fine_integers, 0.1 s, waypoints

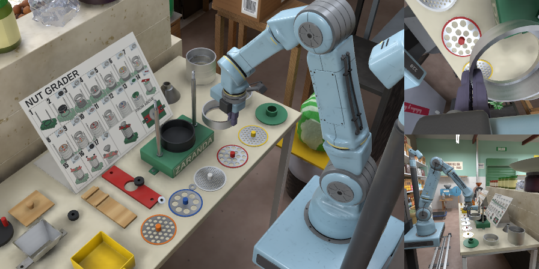R 427 -19 128, 1 0 -100, 99 -15 0, 2. Base. Camera -159 844 1091, 45 -55 -70, -78 -63 0
42656,-1861,12754,23796,20468,67,204,0,0,0

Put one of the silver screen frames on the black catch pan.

42629,3260,13854,23836,20480,78,0,-14,19,-1
